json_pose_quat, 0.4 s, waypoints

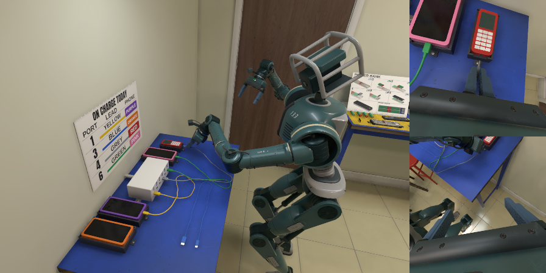R 338 -254 259, 37 44 -82, 77 -64 0, 110. L 611 -14 42, 60 -1 -80, 1 -100 1, 7. Base. Camera 289 1052 782, 18 -83 -52, -97 -24 4
{"right": {"position": [0.338, -0.254, 0.259], "rotation": [0.127, -0.863, -0.406, -0.272], "gripper": 0.110}, "left": {"position": [0.611, -0.014, 0.042], "rotation": [0.005, 0.949, 0.007, 0.315], "gripper": 0.007}, "base": [0.000, 0.000, 0.000]}

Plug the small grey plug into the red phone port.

{"right": {"position": [0.338, -0.254, 0.258]}, "left": {"position": [0.626, -0.014, 0.043], "rotation": [0.006, 0.949, 0.007, 0.316], "gripper": 0.000}, "base": [-0.001, 0.000, 0.000]}
